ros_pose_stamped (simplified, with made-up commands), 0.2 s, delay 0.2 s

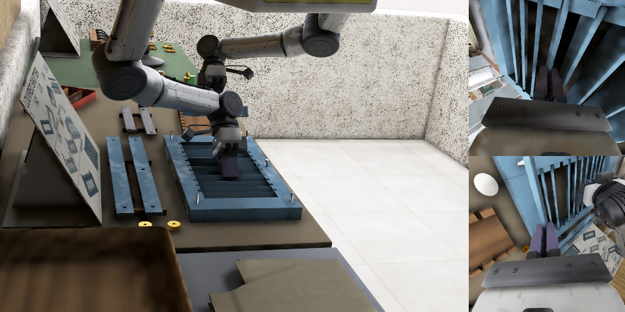R 430 -109 917, -62 22 -75, -71 25 66, 5. L 163 -1 833, -61 20 -77, 73 -24 -64, 5. Base. Camera -997 763 1412, 78 -52 -36, -52 -85 9
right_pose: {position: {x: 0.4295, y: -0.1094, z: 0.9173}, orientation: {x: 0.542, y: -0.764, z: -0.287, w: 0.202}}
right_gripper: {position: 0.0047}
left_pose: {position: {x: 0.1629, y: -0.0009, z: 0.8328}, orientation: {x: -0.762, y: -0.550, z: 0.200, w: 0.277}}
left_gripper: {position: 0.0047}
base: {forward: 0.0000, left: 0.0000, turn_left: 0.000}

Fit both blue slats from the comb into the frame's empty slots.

right_pose: {position: {x: 0.4297, y: -0.1097, z: 0.9174}, orientation: {x: 0.542, y: -0.764, z: -0.287, w: 0.202}}
right_gripper: {position: 0.0000}
left_pose: {position: {x: 0.1604, y: -0.0005, z: 0.8302}, orientation: {x: -0.763, y: -0.549, z: 0.200, w: 0.276}}
left_gripper: {position: 0.0197}
